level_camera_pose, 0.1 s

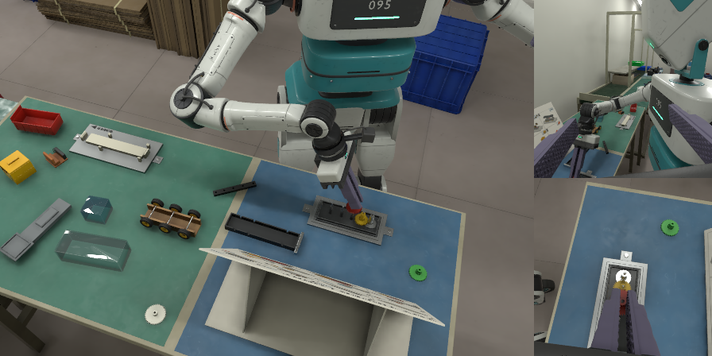R 213 894 620, 41 90 -15, -32 0 -95, 9. L 500 500 782, -100 9 3, 1 -20 98, 128. Camera 982, 0 79 61, 100 -1 0
R553724405541590485468500405009 L625625446400509503501480598128

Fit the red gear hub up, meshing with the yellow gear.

R554725405542590485468500405000
